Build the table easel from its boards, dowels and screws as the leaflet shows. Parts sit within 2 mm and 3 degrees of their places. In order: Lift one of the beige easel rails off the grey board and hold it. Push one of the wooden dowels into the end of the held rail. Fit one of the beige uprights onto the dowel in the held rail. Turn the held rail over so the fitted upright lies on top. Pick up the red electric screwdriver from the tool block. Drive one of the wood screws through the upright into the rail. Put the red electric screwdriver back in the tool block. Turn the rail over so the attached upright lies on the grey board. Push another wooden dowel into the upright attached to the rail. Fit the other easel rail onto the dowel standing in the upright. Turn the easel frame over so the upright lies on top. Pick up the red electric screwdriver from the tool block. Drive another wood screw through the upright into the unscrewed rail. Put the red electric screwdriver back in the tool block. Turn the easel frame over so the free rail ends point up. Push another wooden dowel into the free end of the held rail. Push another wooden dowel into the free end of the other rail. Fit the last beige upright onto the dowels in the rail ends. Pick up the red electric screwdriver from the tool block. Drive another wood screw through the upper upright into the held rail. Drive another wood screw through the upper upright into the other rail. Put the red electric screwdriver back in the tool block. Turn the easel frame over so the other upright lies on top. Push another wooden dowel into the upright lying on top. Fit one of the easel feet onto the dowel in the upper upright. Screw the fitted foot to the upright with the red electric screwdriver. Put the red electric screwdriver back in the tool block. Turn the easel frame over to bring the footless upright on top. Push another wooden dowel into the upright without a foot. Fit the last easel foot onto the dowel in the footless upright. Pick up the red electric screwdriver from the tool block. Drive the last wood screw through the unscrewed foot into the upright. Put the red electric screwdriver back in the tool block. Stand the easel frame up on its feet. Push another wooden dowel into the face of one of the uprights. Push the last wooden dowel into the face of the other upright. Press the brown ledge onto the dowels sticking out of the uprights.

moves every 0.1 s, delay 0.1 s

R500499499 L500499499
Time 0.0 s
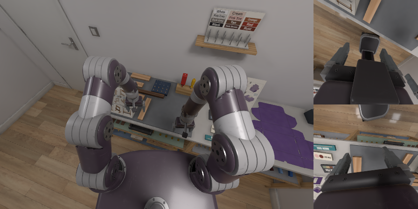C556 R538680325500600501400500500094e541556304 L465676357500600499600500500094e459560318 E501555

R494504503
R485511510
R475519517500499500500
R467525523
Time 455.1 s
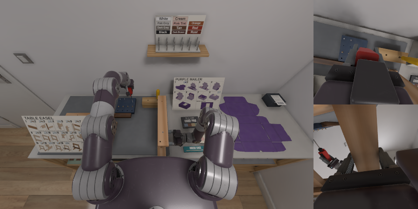C554 R506695326400501499501501400070e564626325 L444676422497588548600500505046e448588334 E499553

hold
hold
hold
hold
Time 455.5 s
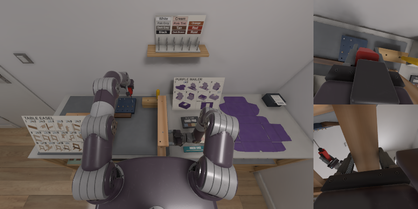C554 R506695326400501499501501400070e564626325 L444676422497588548600500505046e448588334 E499553

hold
L501485498
L503471496500501500500
L511461491499503500500
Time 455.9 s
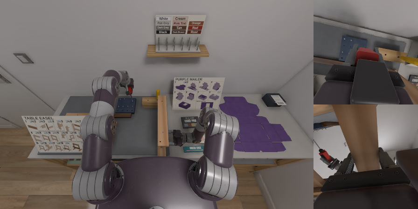C554 R506695326400501499501501400070e564626324 L444672422497588548600500505046e448587333 E499553

L520456486500506500500
L524455484500507500500
L524455484499507499500
L524455484499507499500
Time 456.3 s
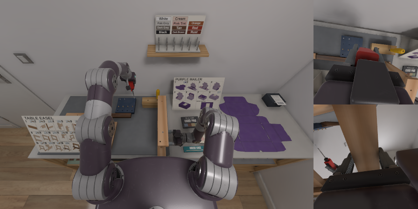C554 R506695326400501499501501400070e564626325 L454651416502588548600500495046e452568325 E499553

L524455484500507500500
L525454483500507500500
L524456483499507500500
L525456483499507500500
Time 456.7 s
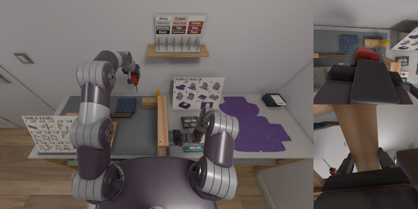C554 R506695326400501499501501400070e564626325 L465632410507588547599500485046e456557317 E499553

L527456482500507499500
L530462480500507499500
L533468478500507500500
L538475475500507500500
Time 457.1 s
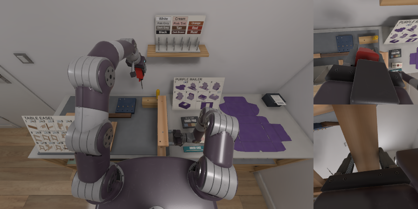C554 R506695326400501499501501400070e564626325 L479615401512588546597500474046e460548307 E499553

L541482473499507499500
L544489471499507499500
L544495470500507500500
L544499471500507500500
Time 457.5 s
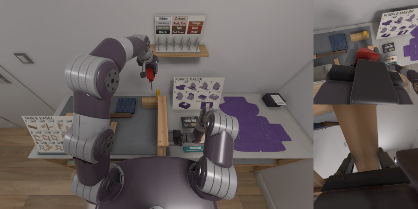C554 R506695327400501499501501400070e564626325 L497610390517588545594500465046e465544299 E499553

L541501473499507499500
L526507482499505499500
L510512491
L502510497
